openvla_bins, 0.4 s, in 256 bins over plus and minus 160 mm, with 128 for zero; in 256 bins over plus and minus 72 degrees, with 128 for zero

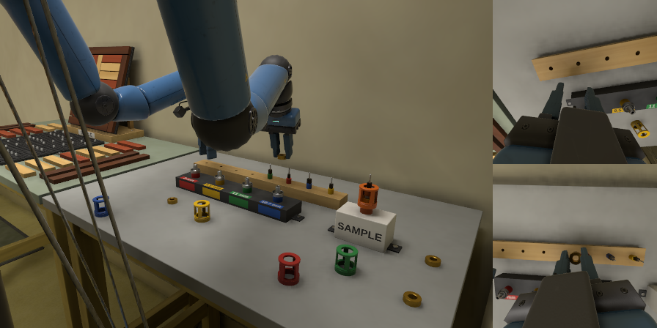R 97 -33 926, 14 81 57, 91 12 -40, 24. L -115 -34 1027, 1 95 30, 53 25 -81, 43. Base. Camera 1203, 0 -95 -30

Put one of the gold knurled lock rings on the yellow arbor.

57 125 112 128 109 122 1 128 128 129 127 127 129 115 128 128 128
